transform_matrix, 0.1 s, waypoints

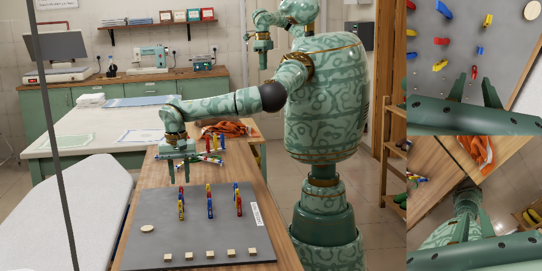R 299 -159 328, 0 0 -100, 0 -100 0, 21. L 305 642 95, -1 0 -100, 89 45 -1, 33. Base. Camera -371 1798 598, 44 -86 -27, -90 -44 -7
right matrix: 1.000 -0.001 -0.001 0.299 -0.001 -1.000 -0.002 -0.159 -0.001 0.002 -1.000 0.328; gripper: 0.021
left matrix: -0.454 0.891 -0.012 0.305 0.891 0.454 0.003 0.642 0.008 -0.009 -1.000 0.095; gripper: 0.033
base: 0.000 0.000 0.000

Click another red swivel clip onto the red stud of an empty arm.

right matrix: 1.000 0.007 0.009 0.299 0.007 -1.000 0.002 -0.159 0.009 -0.002 -1.000 0.328
left matrix: -0.454 0.891 -0.012 0.307 0.891 0.454 0.004 0.642 0.009 -0.009 -1.000 0.061
